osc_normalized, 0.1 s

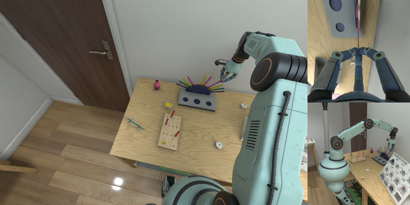R 658 -93 188, 1 1 -100, 86 -52 0, 1, tips 0 -8 147, 7 4 147, -8 4 146. Base. Head 12 57. Camera 37 225 756, 53 11 -84, 21 -98 0

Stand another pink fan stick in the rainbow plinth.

[-0.003, 0.009, -0.011, 0.000, 0.000, 0.000, 1.00, 0.000, 0.000, 0.000, 0.000, 0.000, 0.000, 0.000, 0.000, 0.000, 0.000, 0.000, 0.000, 0.000, 0.000]
